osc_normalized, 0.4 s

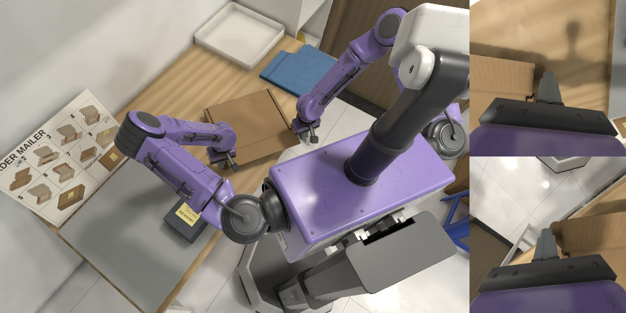R 391 -152 828, 3 -8 -100, 2 100 -8, 0. L 399 193 828, 3 7 -100, 2 100 8, 0. Base. Camera -90 322 1867, 43 -16 -89, -38 -92 -1

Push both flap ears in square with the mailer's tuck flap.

[0.002, 0.082, -0.014, 0.001, -0.032, 0.000, 1.00, 0.002, -0.083, -0.020, 0.007, -0.035, 0.001, 0.99, 0.000, 0.000, 0.000]
